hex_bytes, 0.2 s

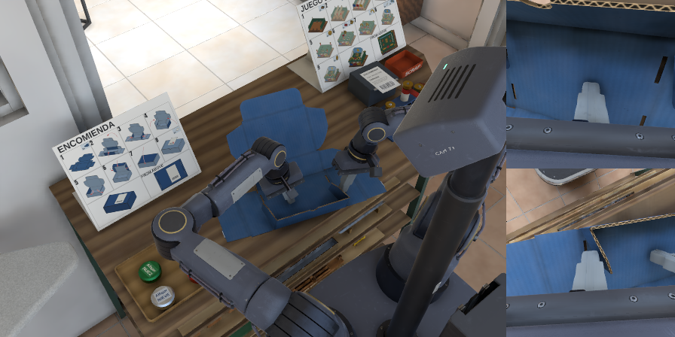R 212 1092 872, -24 97 -9, -91 -26 -32, 0. L 65 1134 868, 26 96 10, -90 28 -32, 0. Base. Camera 1150, -3 76 65, 100 3 0

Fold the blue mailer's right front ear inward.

84790188B800800800FFF800800800800800800FFF800800800
